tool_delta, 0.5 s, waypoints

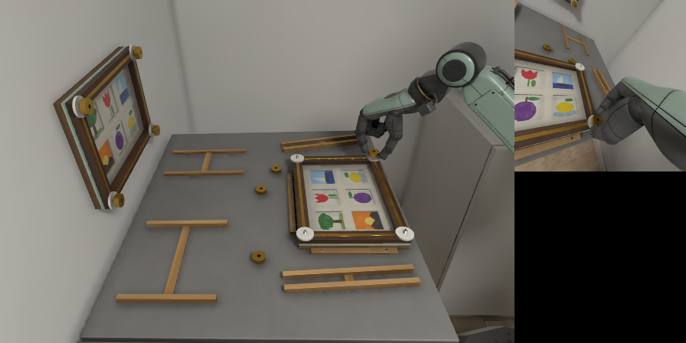R 262 472 738, -2 100 2, -74 -3 67, 15, tips 19 33 149, 22 79 150, 8 54 84, -13 50 75. Base. Camera 1306, -2 58 81, 100 4 0

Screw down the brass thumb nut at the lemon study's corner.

R500500500500500500486t488514499i512486498m500500499r500500500
